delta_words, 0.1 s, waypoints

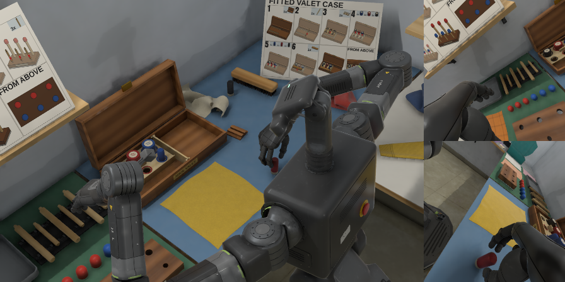R 133 1433 1404, 0 100 0, -77 0 -63, 35, tips 15 22 124, 24 72 126, 6 72 126, -10 40 66, -22 39 59. L -304 1139 955, 0 100 0, 81 0 -58, 96, tips 15 12 123, 21 -106 124, 4 -106 125, -13 -107 122, -28 -104 102. Base. Camera 1496, -3 69 72, 100 5 0

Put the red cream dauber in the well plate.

R down 4 away 1 cw 1 open 1t500500500r500500499l500500500 L left 1 B500500500
